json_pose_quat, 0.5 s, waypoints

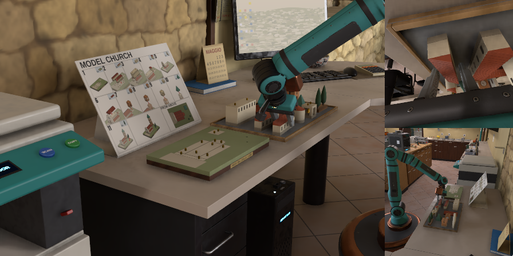R 463 -213 38, -30 -55 -78, 87 -48 0, 40. Camera 693 1395 535, 4 -95 -31, -100 -4 -1
{"arm": {"position": [0.463, -0.213, 0.038], "rotation": [0.171, 0.812, 0.478, -0.287], "gripper": 0.040}}

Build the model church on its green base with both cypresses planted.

{"arm": {"position": [0.463, -0.213, 0.032], "rotation": [0.172, 0.811, 0.480, -0.288], "gripper": 0.033}}
